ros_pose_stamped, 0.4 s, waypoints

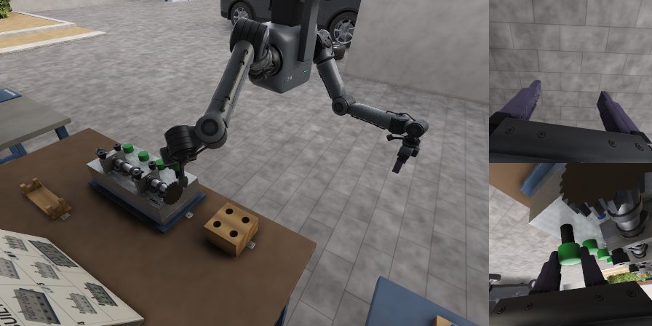R 120 -729 1015, -61 24 -76, -37 -93 0, 34. L 615 183 746, 0 0 -100, 0 100 0, 94. Base. Camera 721 -1076 1526, -53 59 -61, 74 67 1
right_pose: {position: {x: 0.1205, y: -0.7293, z: 1.0154}, orientation: {x: -0.921, y: 0.176, z: 0.342, w: 0.064}}
right_gripper: {position: 0.0343}
left_pose: {position: {x: 0.6145, y: 0.1830, z: 0.7464}, orientation: {x: 0.000, y: 1.000, z: 0.000, w: 0.000}}
left_gripper: {position: 0.0940}
base: {forward: 0.0000, left: 0.0000, turn_left: 0.000}

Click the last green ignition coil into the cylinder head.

right_pose: {position: {x: 0.1194, y: -0.7288, z: 0.9765}, orientation: {x: -0.922, y: 0.172, z: 0.340, w: 0.063}}
right_gripper: {position: 0.0000}
left_pose: {position: {x: 0.6145, y: 0.1832, z: 0.7464}, orientation: {x: 0.000, y: 1.000, z: 0.000, w: 0.000}}
